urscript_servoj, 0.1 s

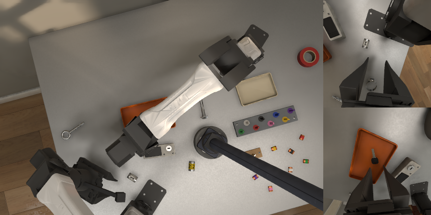R joints 73 30 83 64 92 -9, 181 50 48, 4 4 -100, -99 15 -3, 32. L joints 4 -3 126 77 87 12, 177 273 72, -35 -3 -94, -14 99 3, 44. Camera 147 49 989, 4 -6 -100, -83 -55 0
servoj([1.2686, 0.5279, 1.4407, 1.1255, 1.5972, -0.1514]) # right
rq_move(146) # right
servoj([0.0759, -0.0593, 2.2018, 1.3499, 1.5191, 0.2146]) # left
rq_move(105) # left

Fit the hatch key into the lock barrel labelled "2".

servoj([1.2473, 0.5468, 1.4566, 1.1167, 1.5828, -0.1323]) # right
rq_move(156) # right
